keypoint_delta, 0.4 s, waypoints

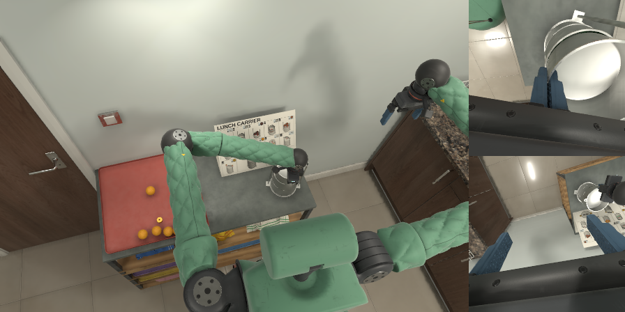R 593 916 698, 0 100 0, -97 0 -23, 110. L 302 1418 706, 2 100 2, 7 -2 100, 2. Base. Camera 1611, 3 86 51, 100 -3 0

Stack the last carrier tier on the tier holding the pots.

R500501502501500499501500499 L503502503494501490494499498 B500500500
